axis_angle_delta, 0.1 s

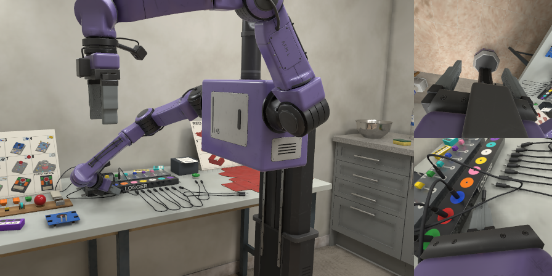R 299 -613 18, -75 -39 -53, -46 89 0, 1. L 536 151 429, 0 0 -100, 0 -100 0, 94. Base. Camera 722 899 503, -50 -85 -16, -87 50 1

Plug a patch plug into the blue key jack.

right position: 0.0 0.1 0.0; rotation: -0.28 -0.49 -0.83 0.1; gripper: 0.0
left position: 0.0 0.0 0.0
